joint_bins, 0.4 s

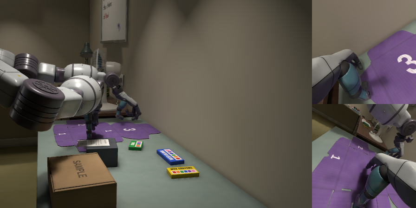R joints 71 53 -58 106 70 -53 -9, 695 -184 30, 1 1 -100, 62 79 1, 85, tips 21 -14 152, 22 129 153, 8 55 93. L joints 95 -2 -56 28 46 -55 6, 1007 -50 16, -10 4 -99, -93 34 11, 29, tips 24 -24 133, 25 -92 135, 8 -54 93. Torso joints 445. Base. Camera 10 -1364 416, 67 72 -18, 74 -67 4

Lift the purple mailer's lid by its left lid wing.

127 127 128 127 127 129 127 182 128 128 128 128 128 128 128 128 128 128 127 128 125 128 130 126 63 128 128 128 128 128 128 128 128 128 128 128 128 128
